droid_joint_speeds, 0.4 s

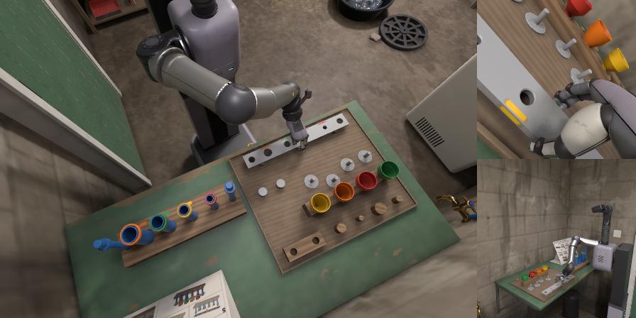R joints 104 -14 56 105 -118 -74 135, 366 156 35, 0 -1 -100, 100 -9 0, 46, tips 13 9 104, 20 68 105, 6 68 105, -8 32 51. Torso joints 814. Base. Camera 616 -201 869, -33 15 -93, 49 87 -3

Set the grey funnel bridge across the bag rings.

[0.06, 0.04, 0.05, 0.05, 0.05, -0.02, -0.02, 0.61, 0.000, 0.000, 0.000, 0.000, 0.000, 0.000, 0.000, 0.000, 0.000, 0.000, -0.004, 0.005, 0.000, 0.000, 0.000, 0.000]
